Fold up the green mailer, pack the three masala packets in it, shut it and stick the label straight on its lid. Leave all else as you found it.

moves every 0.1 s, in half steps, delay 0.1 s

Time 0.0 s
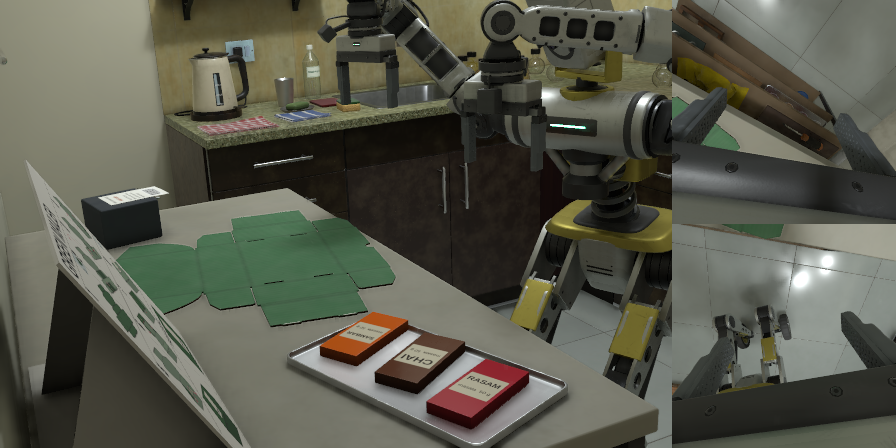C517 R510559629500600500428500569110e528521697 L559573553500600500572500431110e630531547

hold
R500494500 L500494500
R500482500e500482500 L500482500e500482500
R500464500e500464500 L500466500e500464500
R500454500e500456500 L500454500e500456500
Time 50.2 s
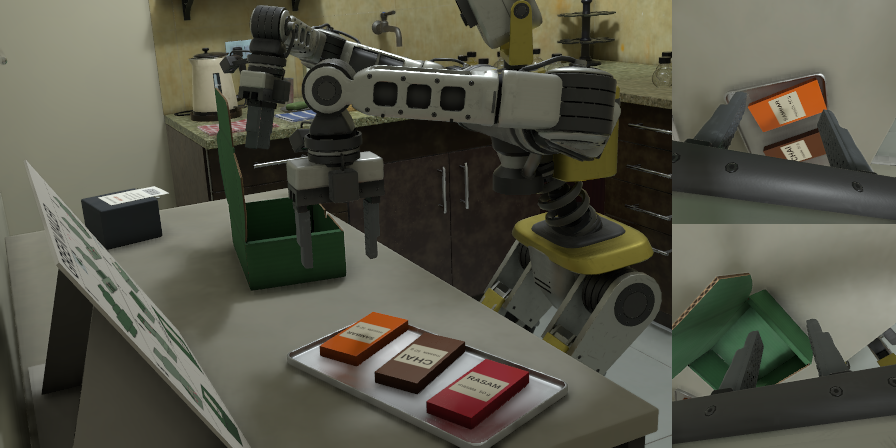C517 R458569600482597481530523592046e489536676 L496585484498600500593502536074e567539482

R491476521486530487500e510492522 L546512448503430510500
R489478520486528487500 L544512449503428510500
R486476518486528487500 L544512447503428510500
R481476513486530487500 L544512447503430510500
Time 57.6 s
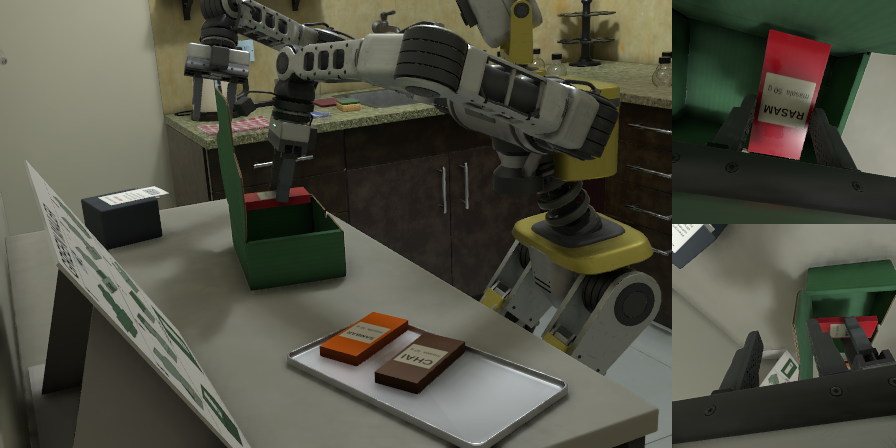C517 R439556601489588454594524524046e489536676 L469587570476597493475501597054e528528519

L503578503
L502584501
L502566501
L500540500
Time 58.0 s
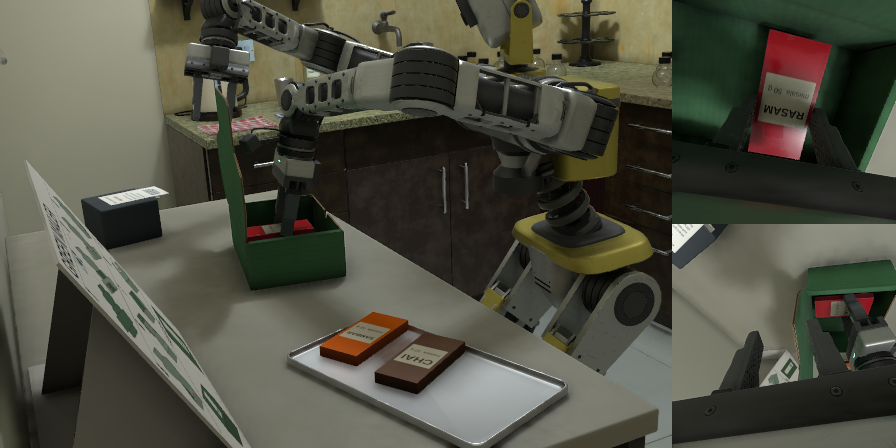C517 R439556601489588454594524524046e489536676 L469602571477597493475501597054e526534518

L500520500
L500516500
L500512500500502500509
L500506500
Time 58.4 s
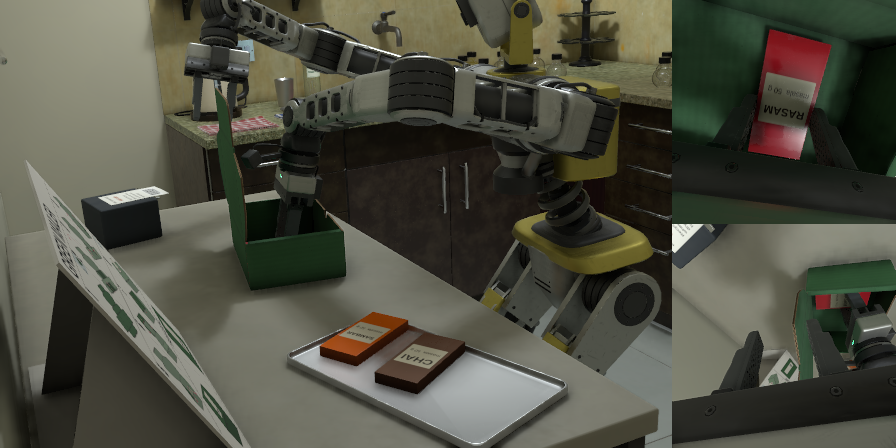C517 R439556601489588454594524524046e489536676 L469607571476597494476501597056e525537518

hold
hold
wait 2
L500448500
L501398498
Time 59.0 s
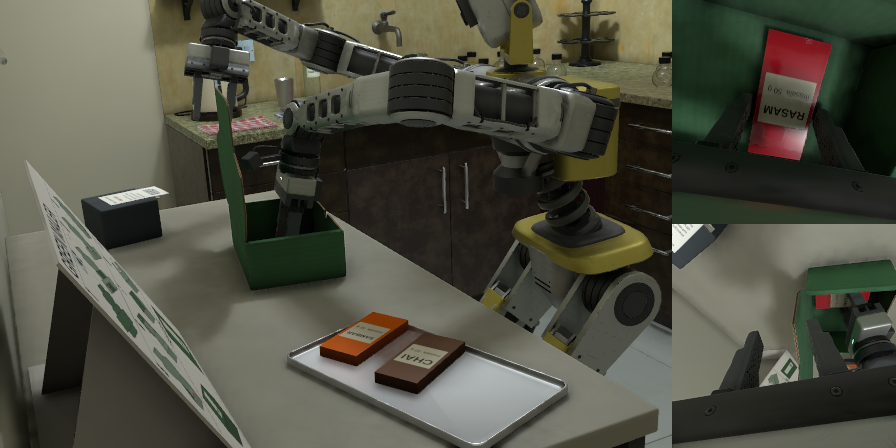C517 R439556601489588454594524524046e489536676 L469607571476597494476500597063e525538518

L506386482
L510402458499500498510
L517440425e547474450
L527476398
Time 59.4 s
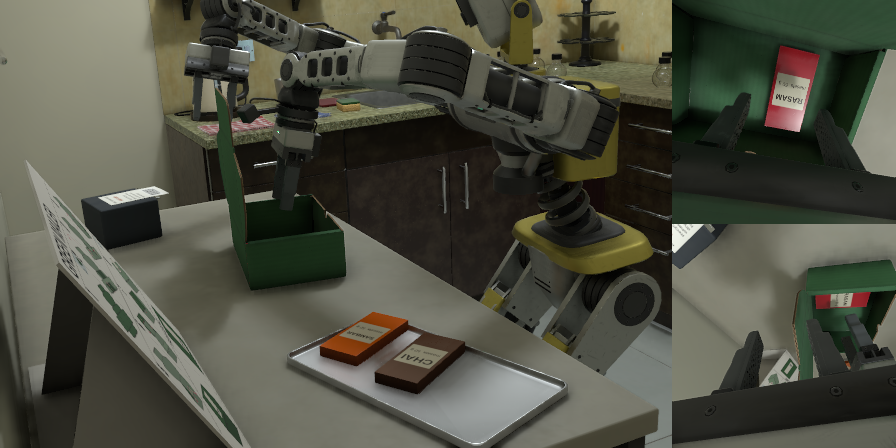C517 R439556601489588454594524524046e489536676 L470585566476597494476501597074e531528515

L529494385
L529500383500498500500
L529500385
L529500385500496500500
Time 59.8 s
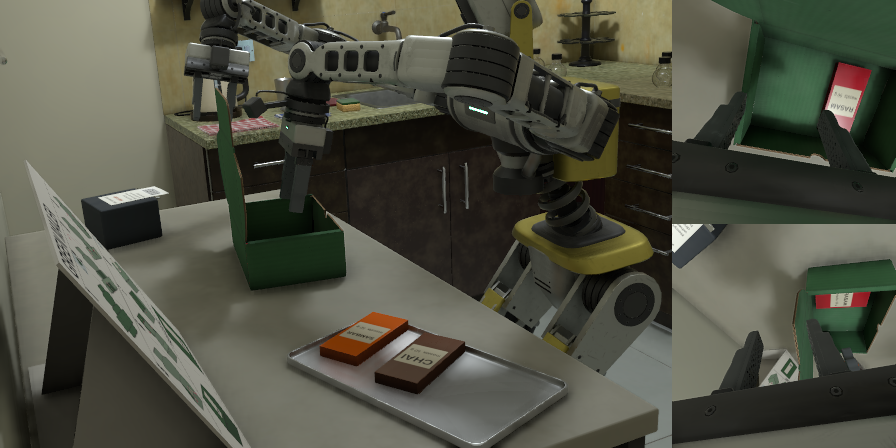C517 R439556601489588454594524524046e489536676 L476582542476597494475500597073e544529499

L529500385500486500500e566516451
L531502384499476498500e562514461
L534504387499470498500e561516465
L541506390498468501500
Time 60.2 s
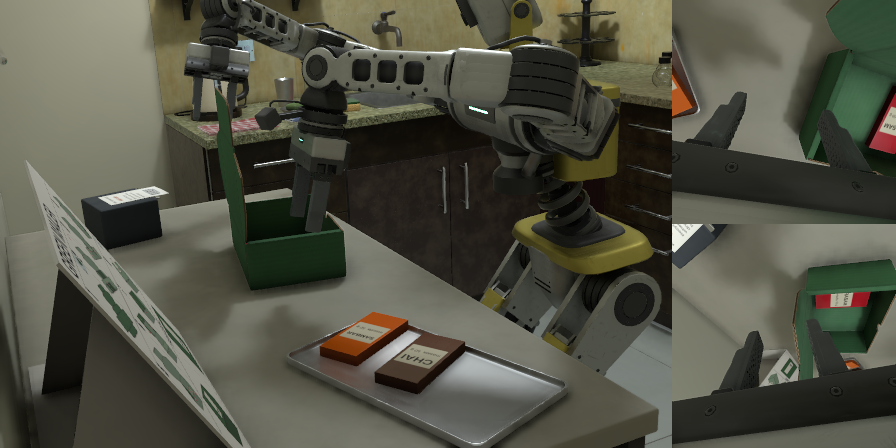C517 R439556601489588454594524524046e489536676 L483582516477597492466500594073e559534487

L553514395498468501500
L563522402500470500500
L568526407500470500500
L571526409500470500500
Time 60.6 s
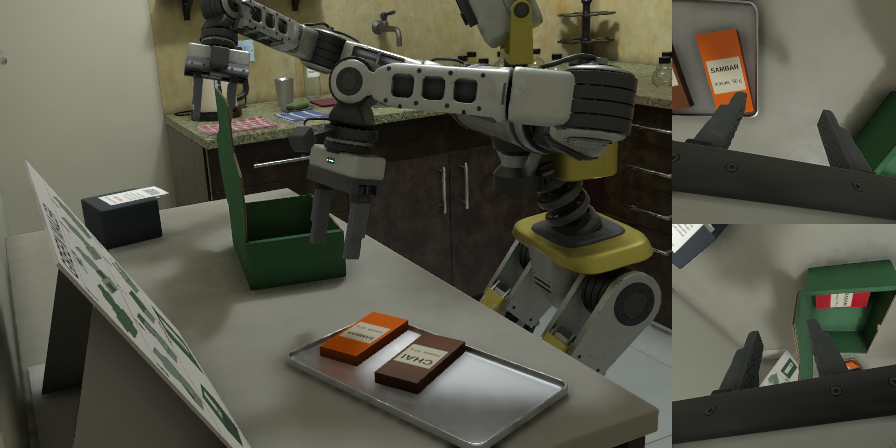C517 R439556601489588454594524524046e489536676 L496586490480597486442500582073e579542479

L573526408499470498500
L573526408498468499500
L571526411498468501500
L567524416500472500500
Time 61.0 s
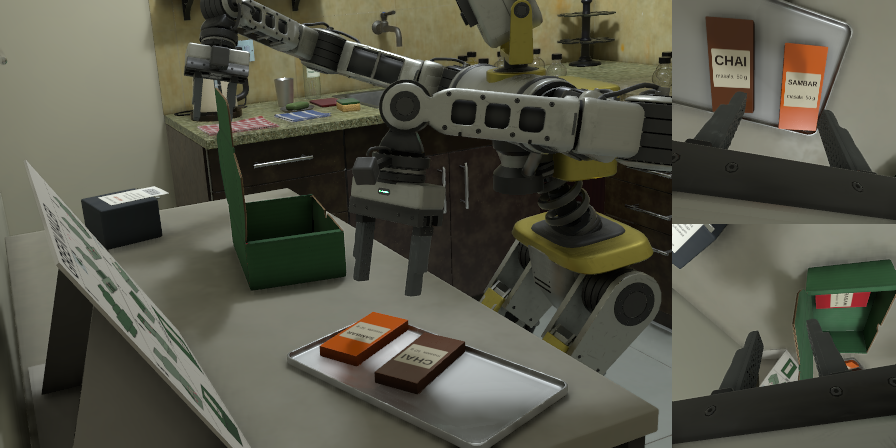C517 R439556601489588454594524524046e489536676 L513592470484597481424500565073e594551477

L540516448500484500500
L512506484
L500500500
L501500502499500498500
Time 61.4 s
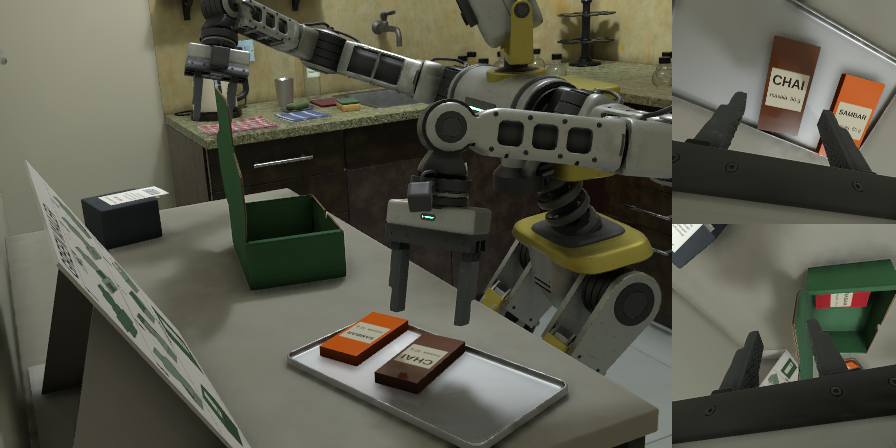C517 R439556601489588454594524524046e489536677 L520594461486597480418500558073e599554477

L500500500
hold
L498504501
L496530499
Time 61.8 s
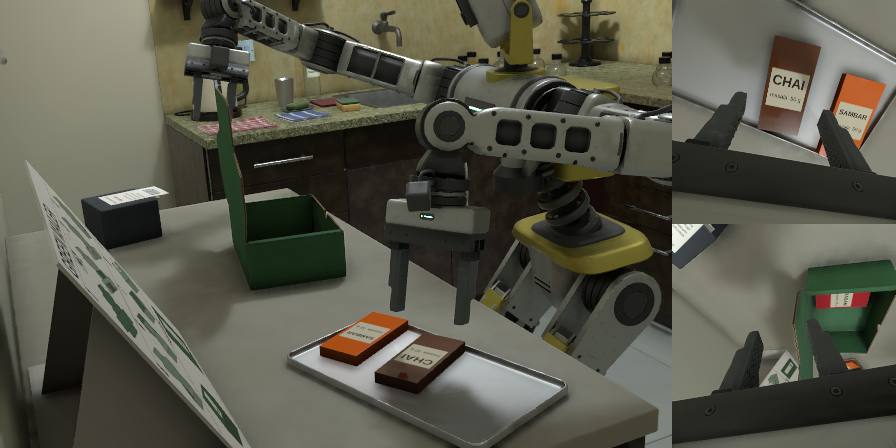C517 R439556601489588454594524524046e489536676 L520594461486597480418500557073e598554477

L493556498
L493556498
L495542497
L497522497
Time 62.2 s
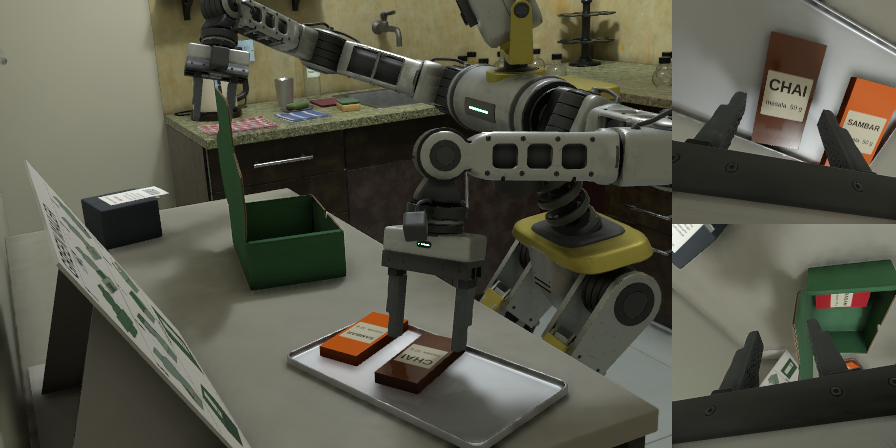C517 R439556601489588454594524524046e489536676 L519604461487597480418500557073e598555477

L499508498500500500478
hold
hold
hold
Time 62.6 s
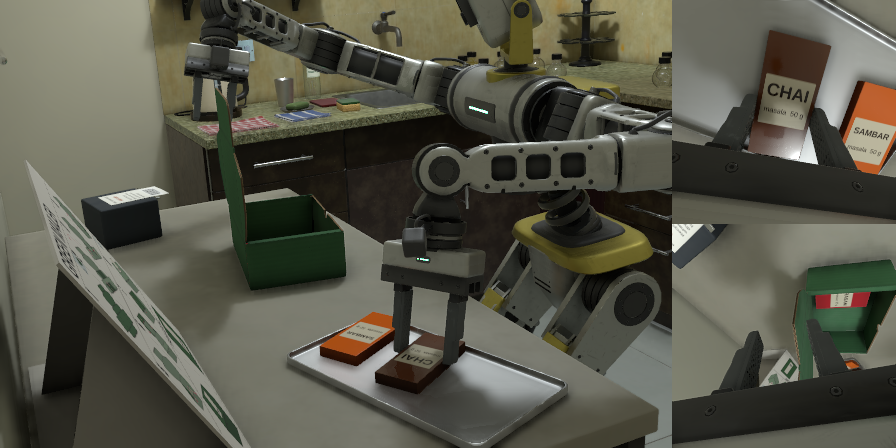C517 R439556601489588454594524524046e489536676 L518607460487597480418501557054e598555477

L500498500
L500486500
L499466502
L491436513500508500500
L478416527500518500500e482474501
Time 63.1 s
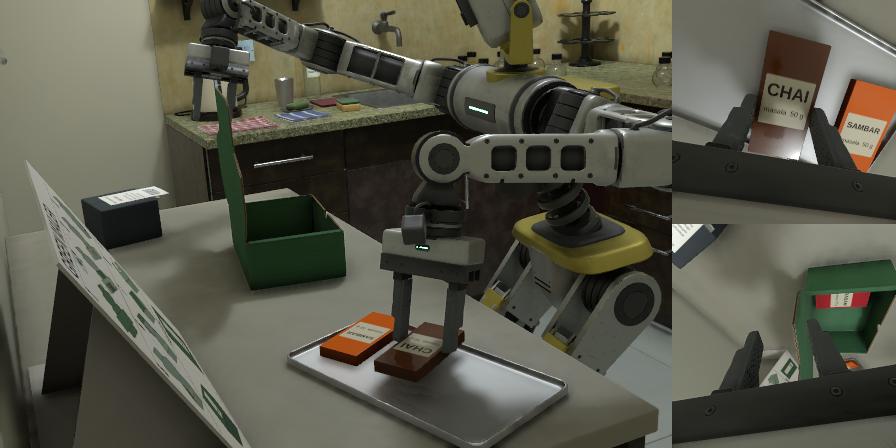C517 R439556601489588454594524524046e489536676 L518601461486597480419500558054e598555477

L458430553500528500500e465462501
L442458576500534500500e451460503
L432474586500536500500
L431478589500538500500
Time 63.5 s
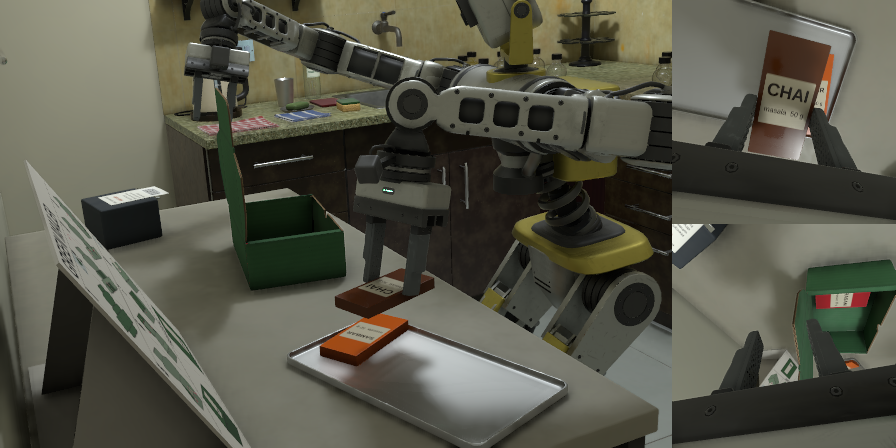C517 R439556601489588454594524524046e489536676 L508588474482597484434500575054e590548477

L431480589500538500500
L431480589500536500500
L435480592500536500500e431466522
L441484597501536502500e436468525
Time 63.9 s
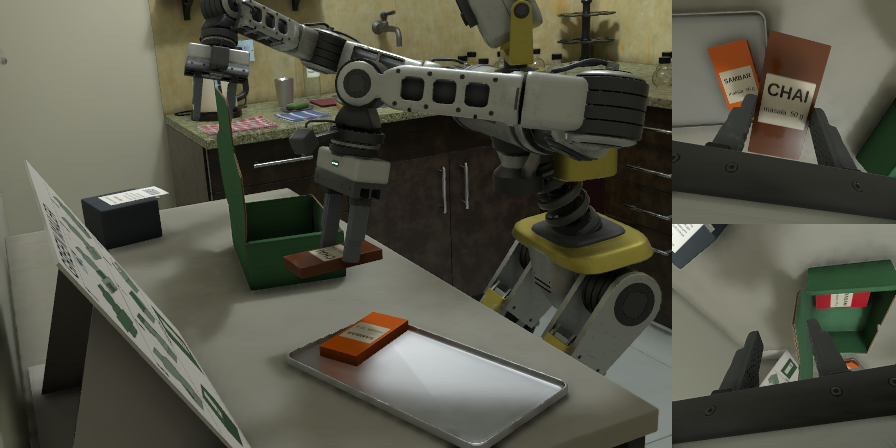C517 R439556601489588454594524524046e489536676 L492584494479597489457501590054e575540480

L452490600501528502500e437472529
L462496605502518499500
L469498610
L472500611501502502500
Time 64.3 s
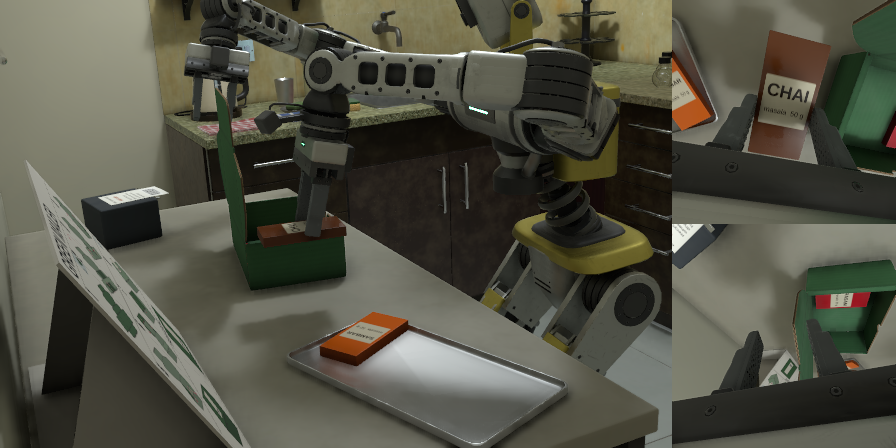C517 R439556601489588454594524524046e489536676 L482582520477597494475500597054e557533488

L472500611
L471502609500500500500
L473512607e435482561
L475520600e442486561
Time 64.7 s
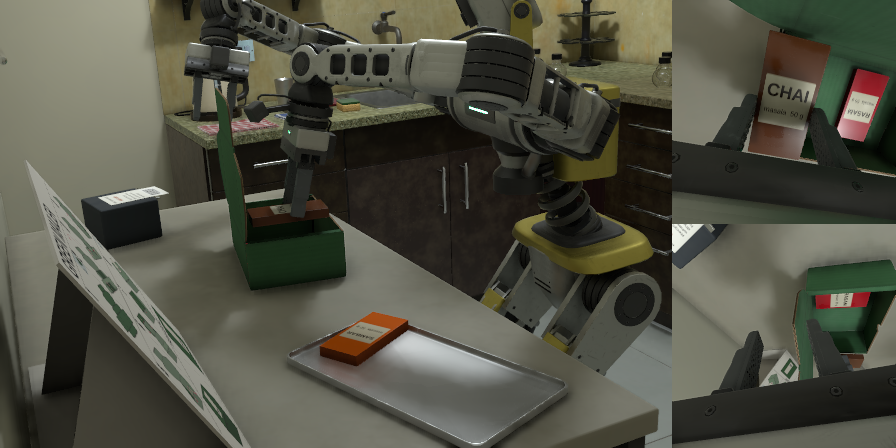C517 R439556601489588454594524524046e489536676 L476583541477597493475501597054e546530497

L485514560
L495504520
hold
hold
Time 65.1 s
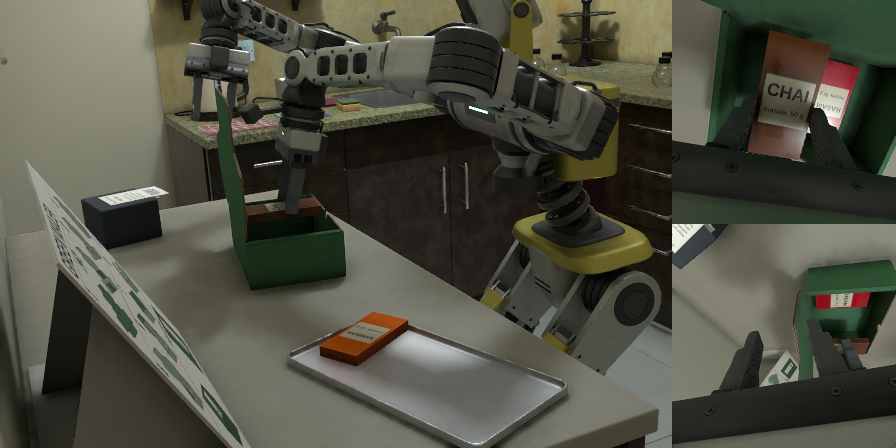C517 R439556601489588454594524524046e489536676 L473585552477597493475501597054e538528506

L502536499500502500500
L504572501
L502586501
L500578500
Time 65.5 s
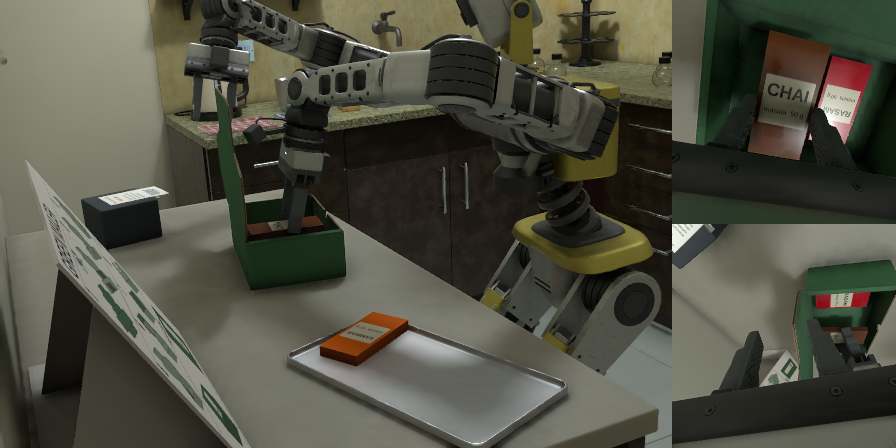C517 R439556601489588454594524524046e489536676 L474595552477597494476501597054e537531505

L500554500
L500528500
L502516499
L502516499500500500509
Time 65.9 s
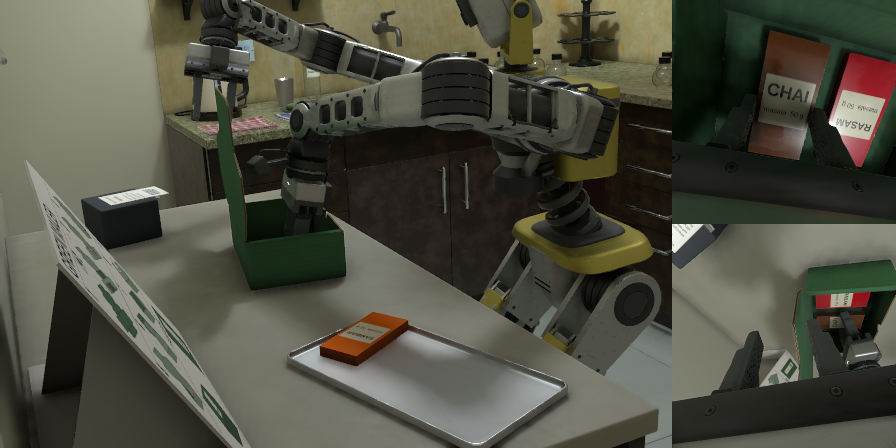C517 R439556601489588454594524524046e489536676 L474606552477597494476501597054e535537504

L500510500
hold
hold
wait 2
L500448500
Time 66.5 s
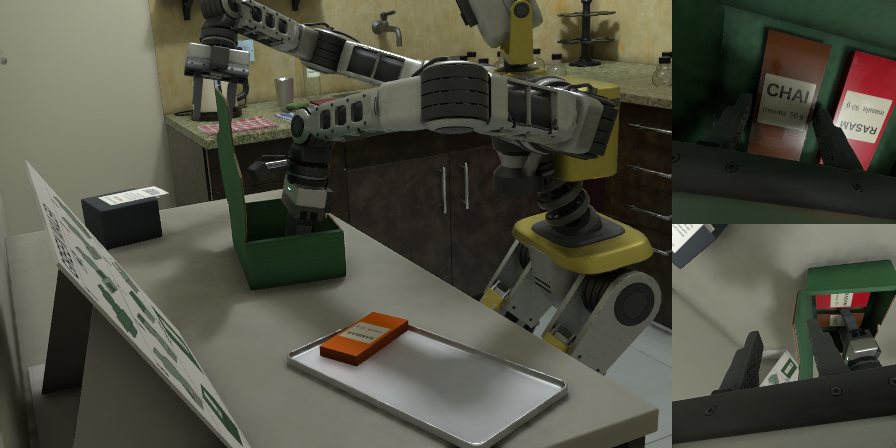C517 R439556601489588454594524524046e489536676 L474607552477597494476501597063e534538504

L499400498500500500511
L504388482e530450496
L511404462
L518438429
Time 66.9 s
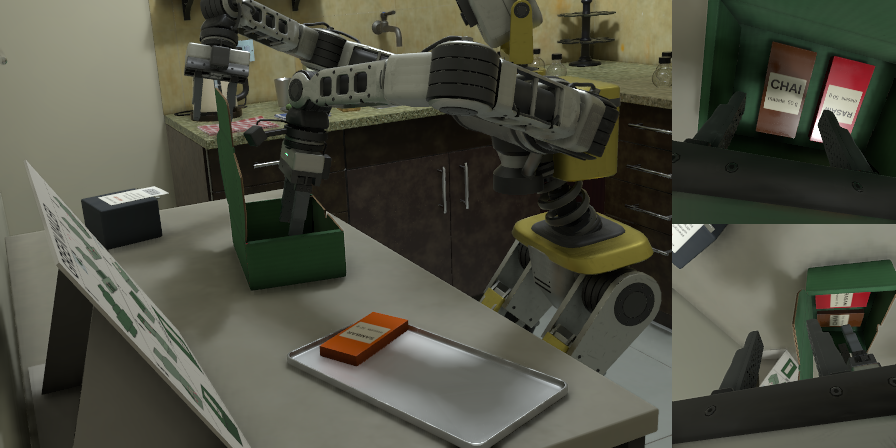C517 R439556601489588454594524524046e489536676 L474591551477597494476501597074e538531504

L525474400
L528494387500494500500
L528500387500484500500
L528500387500474500500
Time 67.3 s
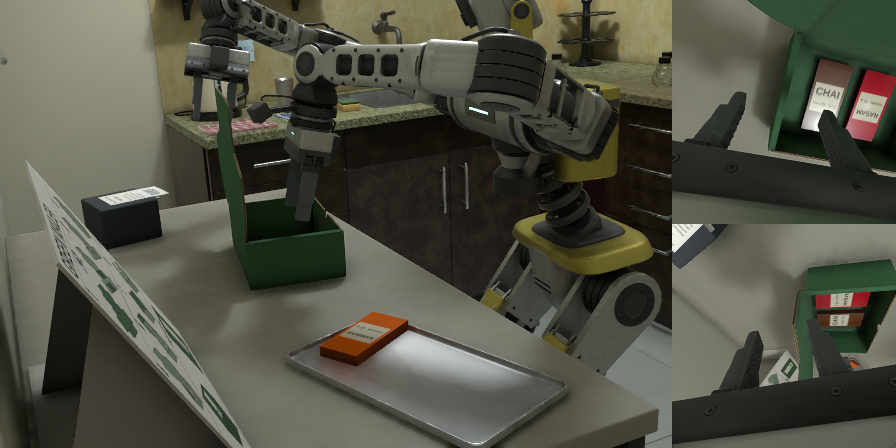C517 R439556601489588454594524524046e489536676 L479582531477597493474500597074e551531493

L530502386498464501500e557512466
L537510391498458501500e556512470
L545520397499458498500e559520472
L555532403500460500500e561526473
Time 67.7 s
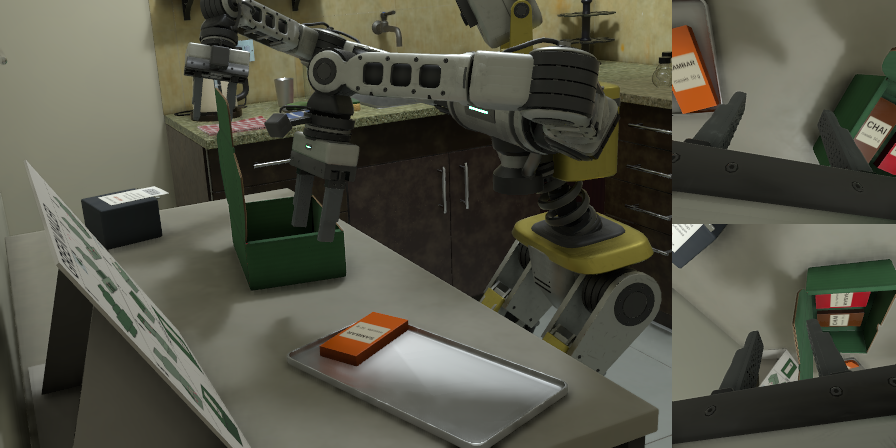C517 R439556601489588454594524524046e489536676 L488583503479597487447500585074e568536483

L561540409500460500500e568532474
L564544415500460500500
L560542422499462498500
L537526451499476498500
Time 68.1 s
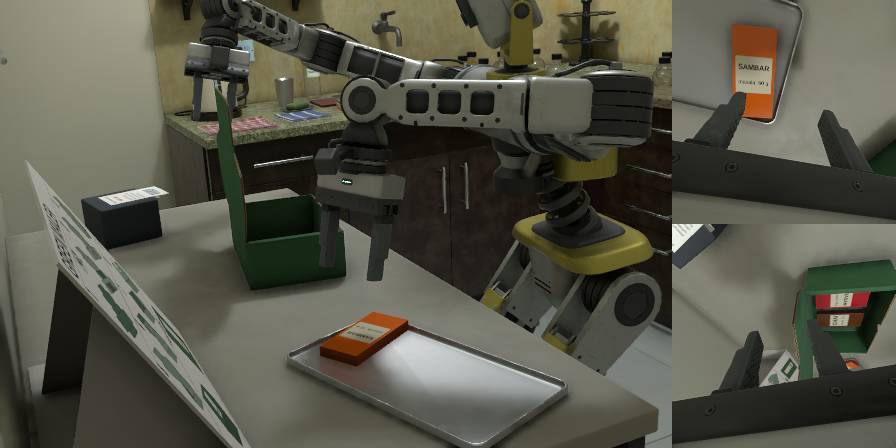C517 R439556601489588454594524524046e489536676 L501592483484597482424500565074e582544478

hold
L500500500498500501500
hold
hold
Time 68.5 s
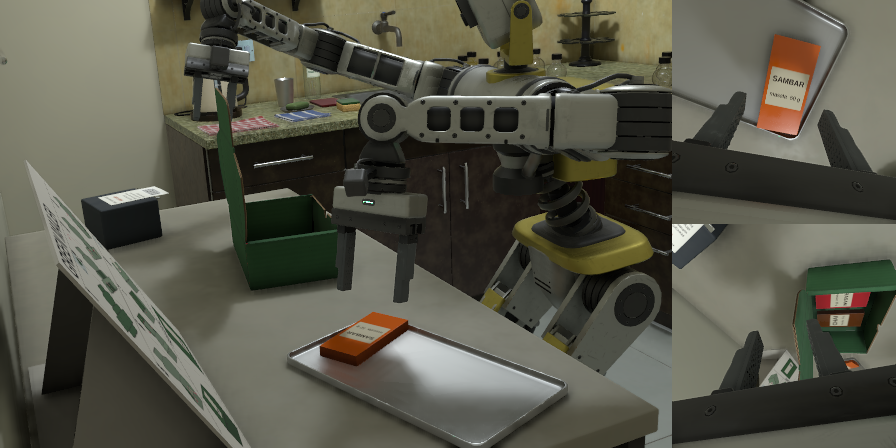C517 R439556601489588454594524524046e489536676 L504594479486597480420500559074e583544478

hold
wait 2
L499500502
hold
hold
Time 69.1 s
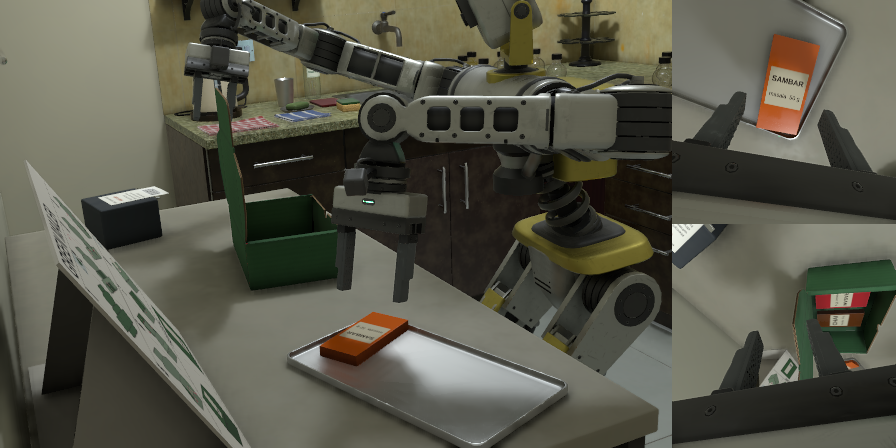C517 R439556601489588454594524524046e489536676 L504594480486597480420500560074e583544478

hold
L498530499
L493560498
L493560496
L495542495
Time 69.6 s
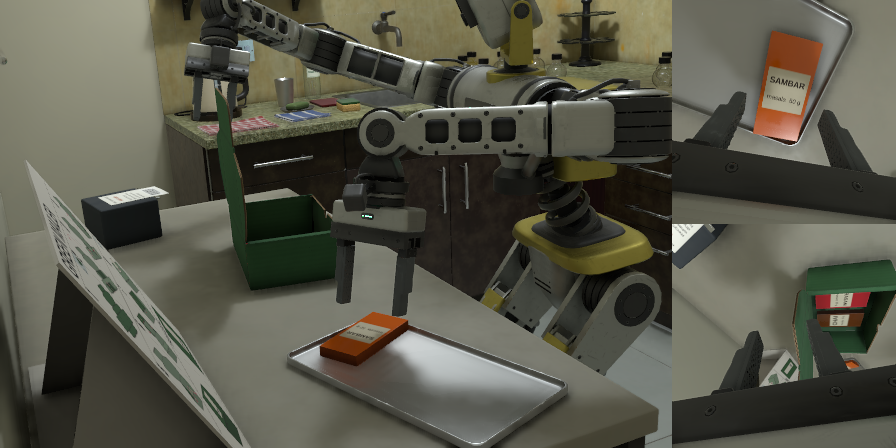C517 R439556601489588454594524524046e489536676 L503601479486597480420500560074e582546478

L497522497
L499508498500500500478
hold
hold
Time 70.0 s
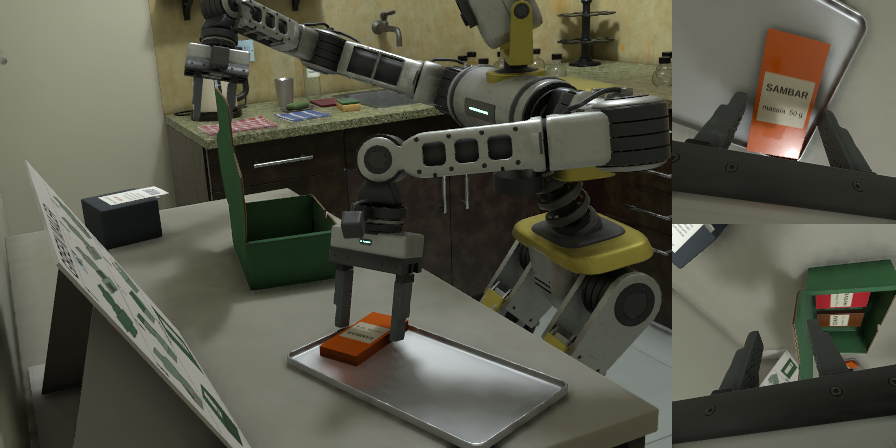C517 R439556601489588454594524524046e489536676 L502607479486597480420500560055e581548477

hold
L500498500
L500486500
L499466502500502500500
L492434510500512500500
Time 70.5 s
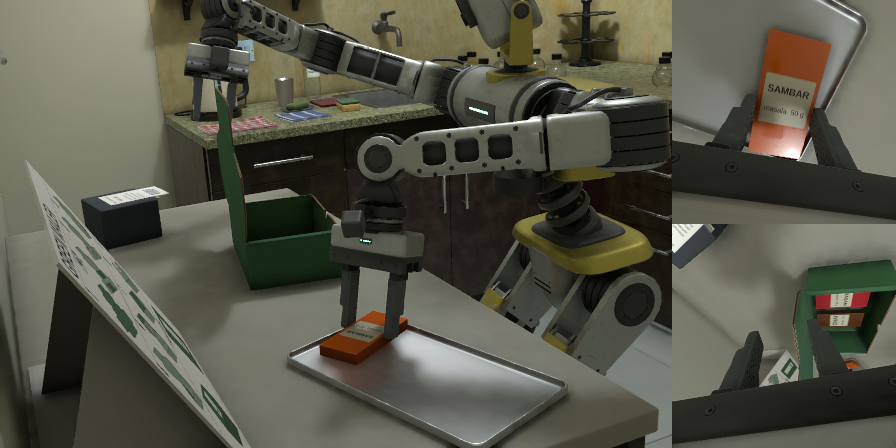C517 R439556601489588454594524524046e489536676 L503606479486597480420500560055e581547477

L481412524500522500500e488466507
L463422549500530500500
L447444574500536500500
L440460586499540498500
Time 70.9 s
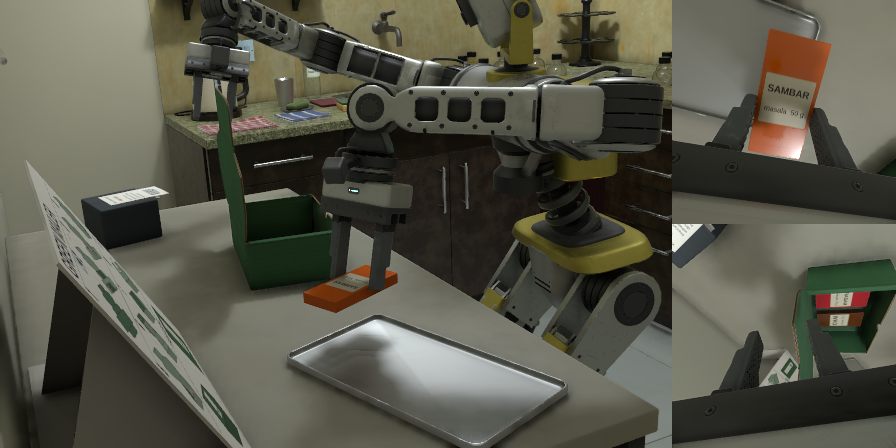C517 R439556601489588454594524524046e489536677 L497588487482597483432500574055e575539480

L444468592500540500500
L452478598500540500500e445472527
L461488603500540500500e448472530
L467494608500536500500
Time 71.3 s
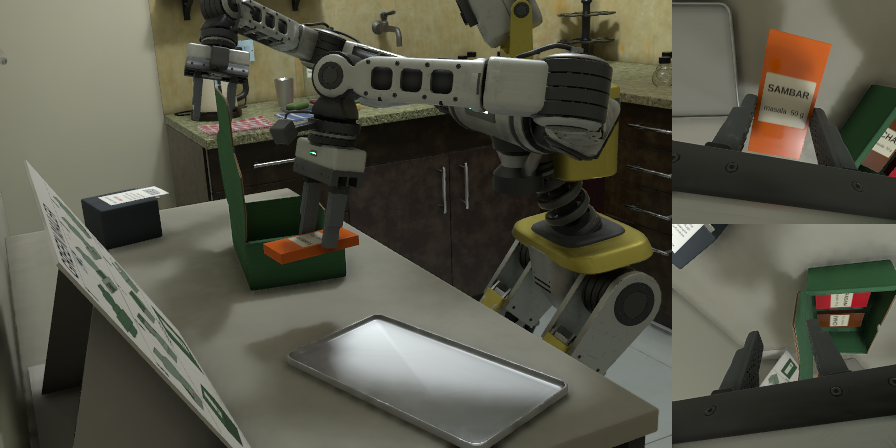C517 R439556601489588454594524524046e489536676 L486583505479597488454501589055e564535484

L469498610501530502500
L471500609501518502500
L474500611
L472500611
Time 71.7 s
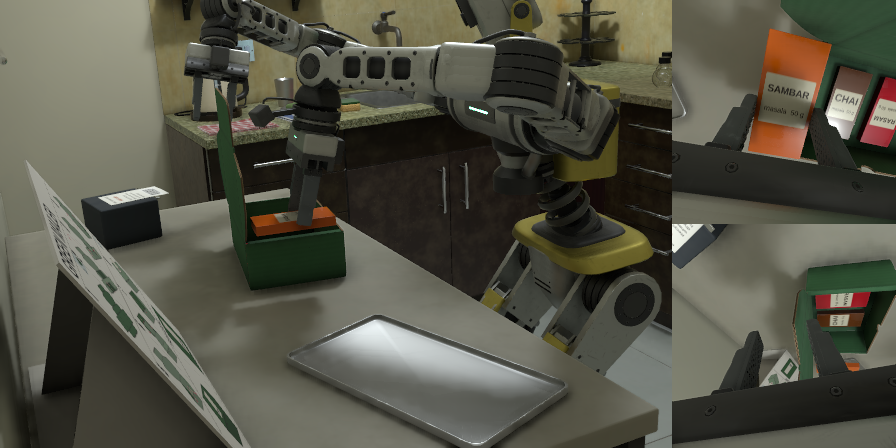C517 R439556601489588454594524524046e489536676 L479582529477597493475501597055e552530493

L471504609e437480566
L473514607
L477518599
L485514562
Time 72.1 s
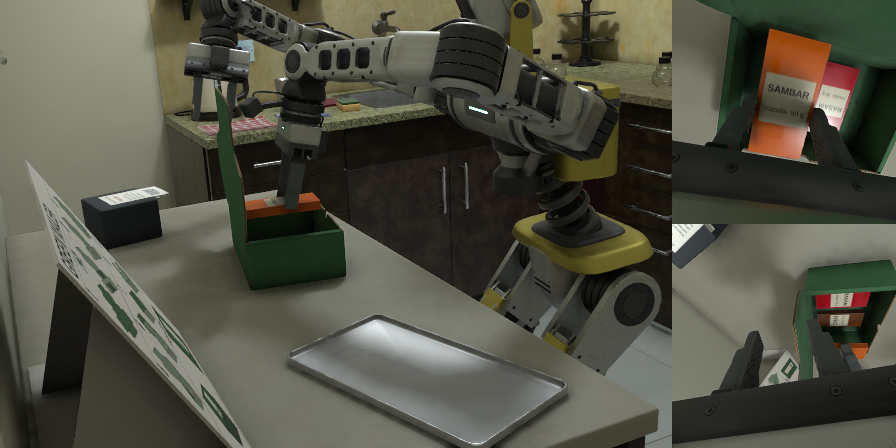C517 R439556601489588454594524524046e489536676 L472584556477597493475501597055e534527511

hold
L499500498
hold
hold
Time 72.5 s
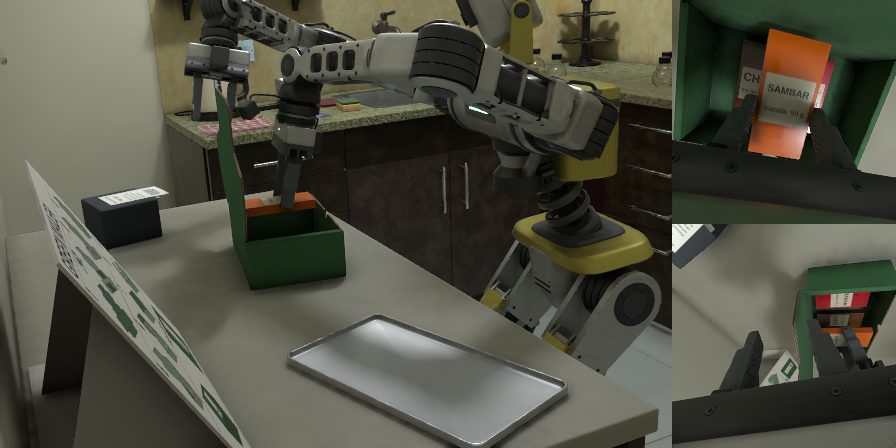C517 R439556601489588454594524524046e489536676 L471585561476597493475501597055e533527512

hold
L501500498
hold
hold
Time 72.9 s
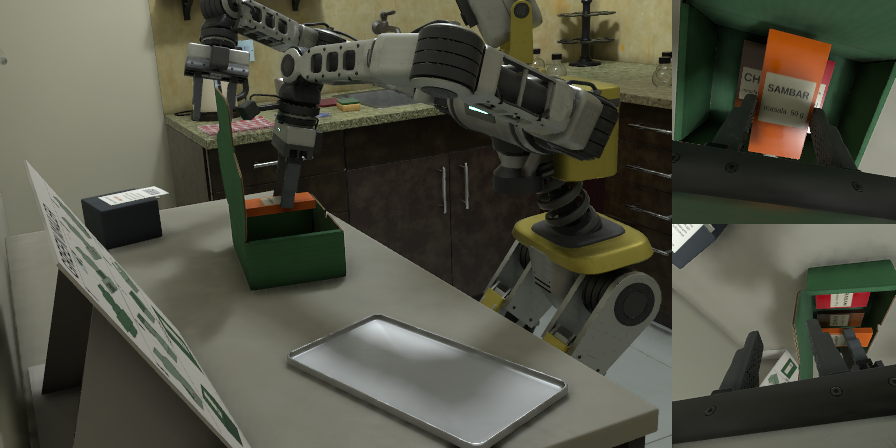C517 R439556601489588454594524524046e489536676 L471585561476597493475501597055e533527512

hold
L502528501
L505556503
L502568501
L500562500
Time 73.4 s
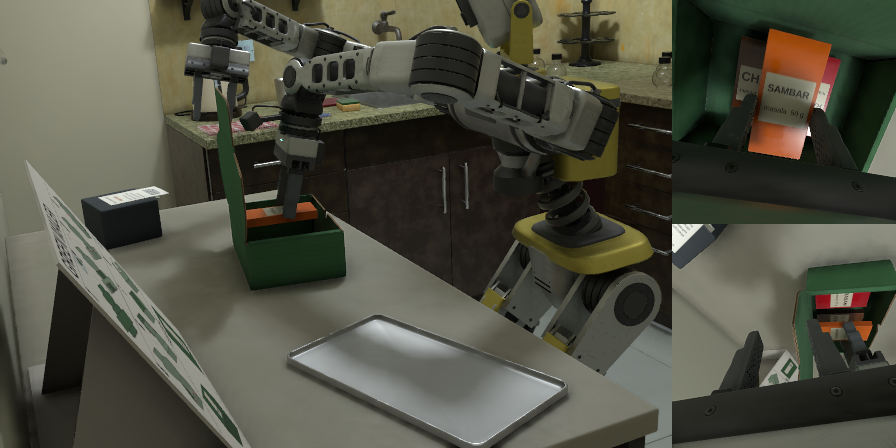C517 R439556601489588454594524524046e489536676 L472593561476597493475501597055e532531511

L500544500
L500526500500502500500
L500516500
L500514500500500500509
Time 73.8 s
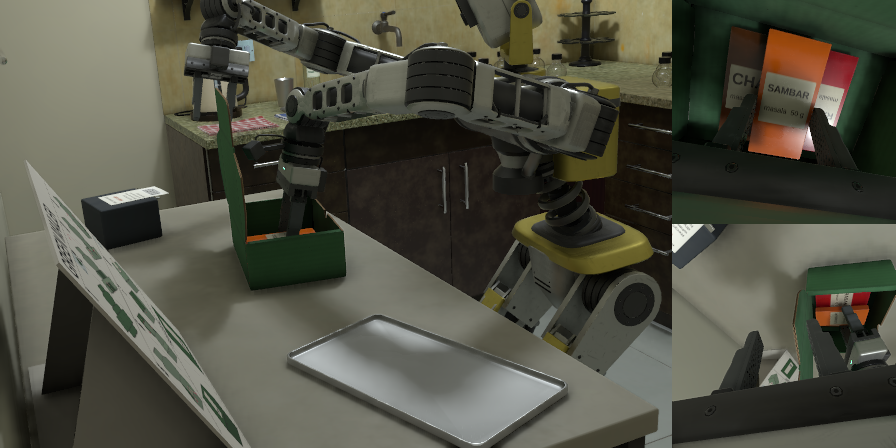C517 R439556601489588454594524524046e489536676 L472602561476597493476501597055e531534511

L500508500
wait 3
L500500500
hold
hold
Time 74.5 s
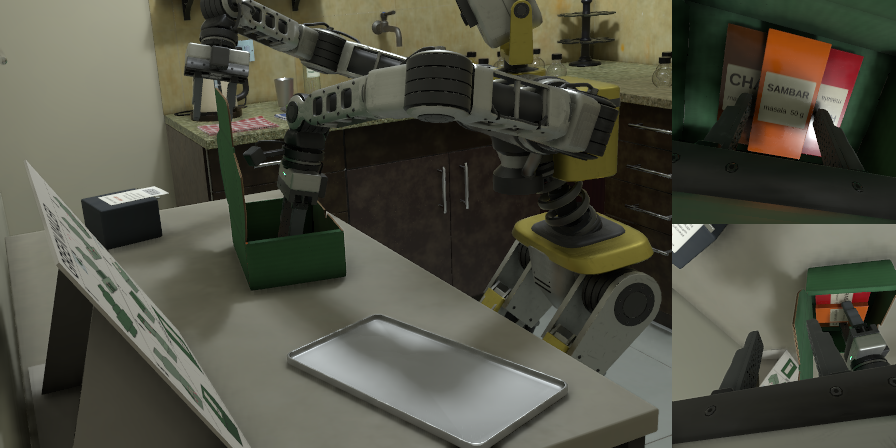C517 R439556601489588454594524524046e489536676 L472603561476597493476501597064e530535511

L505462503
L509424502e518460499
L511410495e524456498
L512416484500504500482e528466488
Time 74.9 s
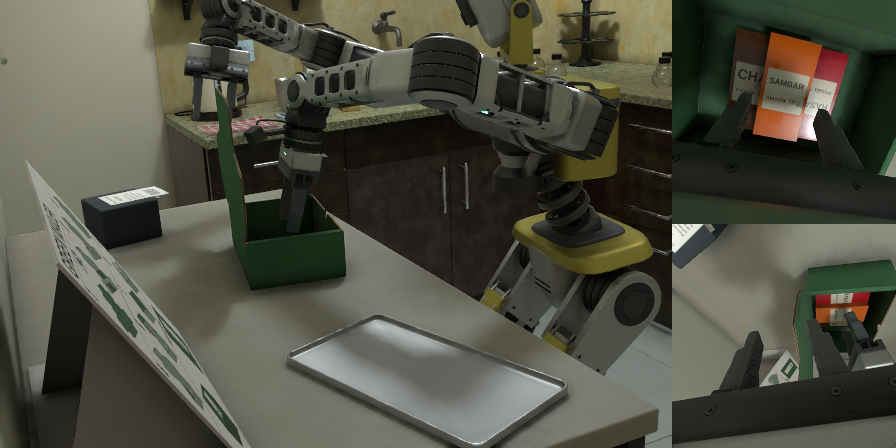C517 R439556601489588454594524524046e489536676 L473590561476597493476501597064e533529511

L513428463499520502500e539480467
L514440443498540507500e552492447
L514454428497554511500
L512460422495562512500
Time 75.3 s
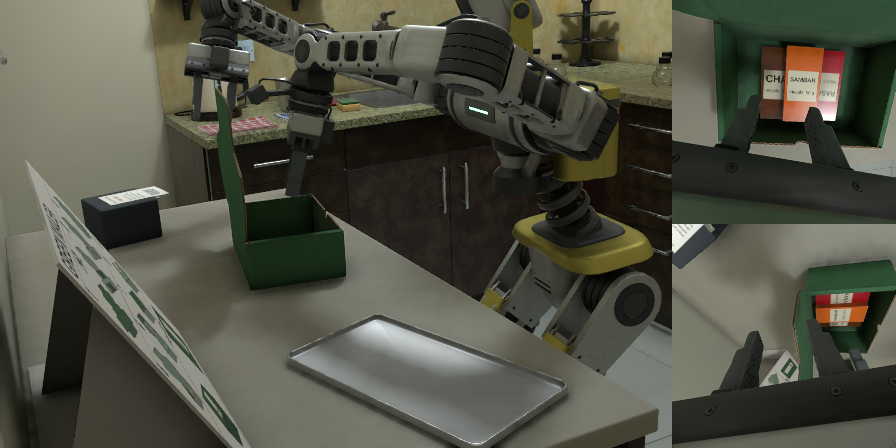C517 R439556601489588454594524524046e489536676 L476576550470595499502502600046e545527500

L512464420493566512500
L514466420495566512500
L514466420495566512500
L512464420493566514500
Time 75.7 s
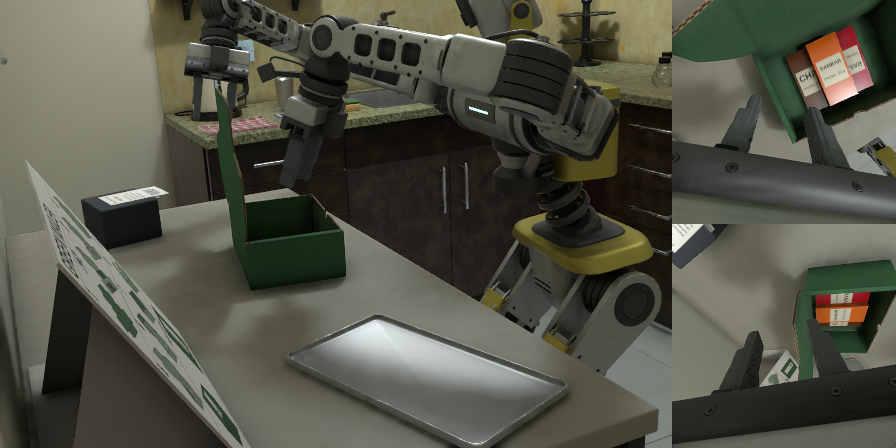C517 R439556601489588454594524524046e489536676 L479569534464593510544507590046e555532490

L506464422493566514500
R502502499 L496464424495566512500
R503502497 L469468440495566512500e483504505
R503504497 L439472458493564512500e449490526
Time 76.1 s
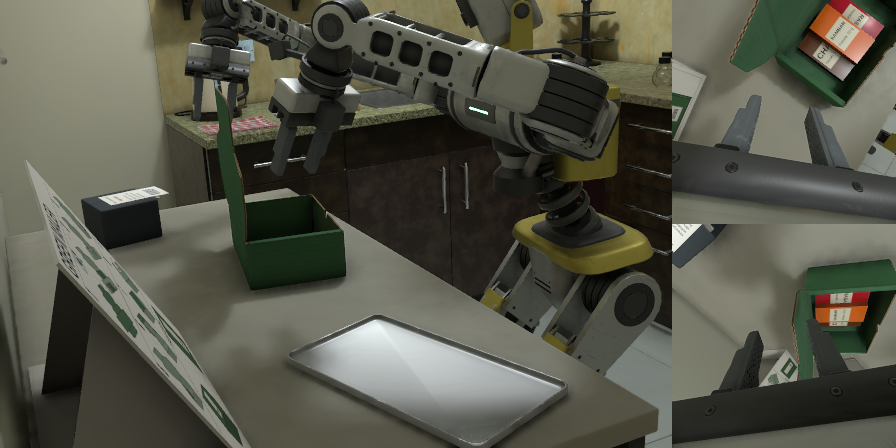C517 R440556600489588454594524524046e489536677 L477560516464589528584517552046e562538484

R504504499 L422480477493554512500
L419486491496540509500
R502500499 L448492497497522505500
hold
